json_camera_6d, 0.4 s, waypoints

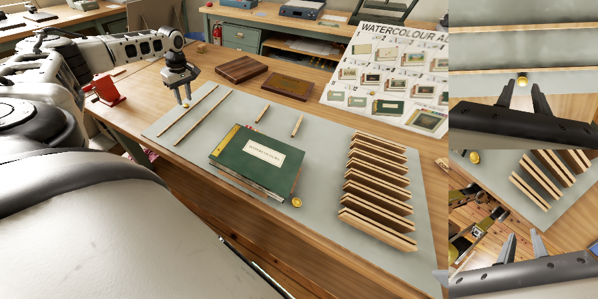R 339 179 233, 0 62 79, 93 -28 22, 30. L -162 -204 649, 0 62 78, -73 54 -43, 35. Base. Head 38 52. Camera 437, 0 -62 -79
{"right": {"position": [0.339, 0.179, 0.233], "rotation": [-0.360, -0.735, 0.575, 0.933, -0.284, 0.222], "gripper": 0.030}, "left": {"position": [-0.162, -0.204, 0.649], "rotation": [0.687, 0.572, -0.448, -0.727, 0.536, -0.429], "gripper": 0.035}, "base": [0.000, 0.000, 0.000], "head": [0.664, 0.907]}

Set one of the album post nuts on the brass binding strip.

{"right": {"position": [0.339, 0.179, 0.233], "rotation": [-0.361, -0.735, 0.575, 0.933, -0.284, 0.222], "gripper": 0.030}, "left": {"position": [-0.163, -0.189, 0.671], "rotation": [0.686, 0.573, -0.448, -0.727, 0.536, -0.429], "gripper": 0.035}, "base": [0.000, 0.000, 0.000], "head": [0.664, 0.907]}
